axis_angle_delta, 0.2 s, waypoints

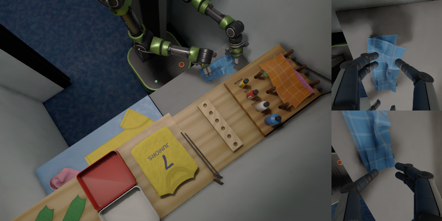R 428 78 60, 37 11 -92, 92 -21 34, 37, tips 0 -27 146, 12 26 147, -12 26 147. L 453 257 61, 4 2 -100, 98 -19 4, 36, tips 0 27 145, 12 -26 147, -12 -26 147. Base. Camera 700 -405 1376, -16 10 -98, 57 82 0

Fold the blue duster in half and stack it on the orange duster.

right position: 0.6 -0.7 0.6; rotation: 0.04 -0.64 -0.76 0.9; gripper: 3.7; thumb: 0.0 0.0 0.0; index: 0.0 0.0 0.0; middle: 0.0 0.0 0.0
left position: 1.1 -0.5 0.7; rotation: -0.19 -0.90 -0.40 0.9; gripper: 3.7; thumb: 0.0 0.0 0.0; index: 0.0 0.0 0.0; middle: 0.0 0.0 0.0
base: 0.0 0.0 0.0
